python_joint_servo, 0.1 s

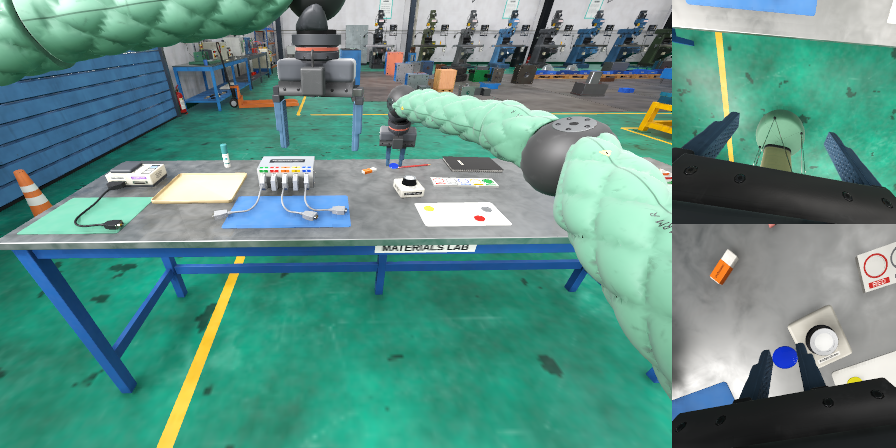R joints 100 7 -105 39 -80 77 -149, 1117 -57 110, 23 0 -97, 0 -100 0, 31. L joints 119 41 -91 113 117 -98 74, 632 106 322, 0 0 -100, 0 -100 0, 110. Torso joints 512. Camera 153 14 471, 83 11 -54, 13 -99 0
right.servo_j([1.740, 0.131, -1.835, 0.677, -1.401, 1.340, -2.604])
right.gripper.move(0.031)
left.servo_j([2.082, 0.711, -1.588, 1.970, 2.043, -1.707, 1.288])
left.gripper.move(0.110)
torso.move(0.512)

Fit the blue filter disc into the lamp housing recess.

right.servo_j([1.738, 0.137, -1.834, 0.676, -1.401, 1.340, -2.612])
right.gripper.move(0.026)
left.servo_j([2.081, 0.711, -1.588, 1.969, 2.043, -1.707, 1.287])
